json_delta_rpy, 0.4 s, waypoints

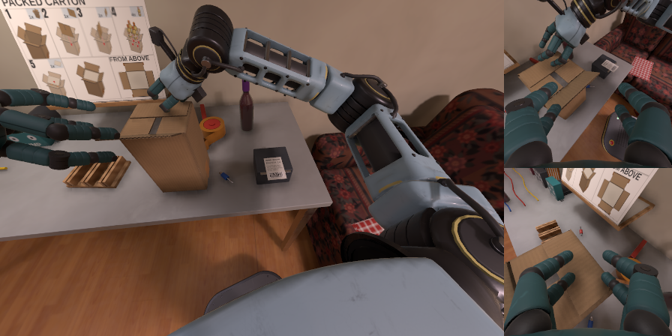R 586 3 282, 62 46 -64, 60 -80 0, 40, tips 19 -28 131, 19 28 131, -19 28 131, -19 -28 131. L 406 112 344, 32 -74 -60, -92 -40 0, 84, tips 19 50 131, 19 -50 131, -19 -50 131, -19 50 131. Base. Head -23 52. Camera 122 -29 510, 57 -24 -79, -39 -92 0

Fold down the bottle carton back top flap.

{"right": {"position": {"x": 1.4, "y": 1.6, "z": -1.9}, "rotation": {"roll": -0.2, "pitch": 0.0, "yaw": 0.0}, "thumb": {"thumb_x": 0.0, "thumb_y": 0.3, "thumb_z": -0.1}, "index": {"index_x": 0.0, "index_y": -0.4, "index_z": -0.1}, "middle": {"middle_x": 0.0, "middle_y": 0.5, "middle_z": -0.2}, "ring": {"ring_x": 0.0, "ring_y": -8.4, "ring_z": 1.7}}, "left": {"position": {"x": -32.2, "y": 13.8, "z": -45.0}, "rotation": {"roll": -1.0, "pitch": -0.8, "yaw": -16.3}, "grip": 0.76, "thumb": {"thumb_x": 0.1, "thumb_y": -0.5, "thumb_z": 0.7}, "index": {"index_x": 0.0, "index_y": -0.2, "index_z": 0.0}, "middle": {"middle_x": 0.0, "middle_y": -0.2, "middle_z": 0.0}, "ring": {"ring_x": 0.0, "ring_y": -0.2, "ring_z": -0.1}}, "base": {"forward": -0.2, "left": -0.4, "turn_left": 0.0}}
